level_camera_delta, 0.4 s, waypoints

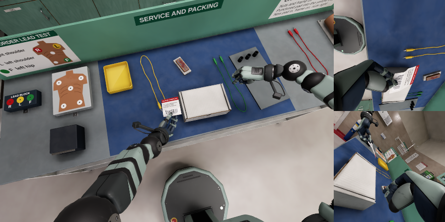R 281 630 325, -36 93 8, -90 -37 22, 0, tips 18 37 68, 15 40 104, 5 36 63, -8 34 56. L 5 642 178, 40 20 89, -6 -97 25, 0, tips 14 -33 104, 19 -41 105, 2 -40 105, -10 -38 103. Base. Camera 779, -2 95 30, 100 2 0

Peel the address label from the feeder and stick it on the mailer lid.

R500500500500500500500t501501500i499502500m500500500r500500500 L597499538493500499500t503479490i497512495m503508495r500500500 B500500500
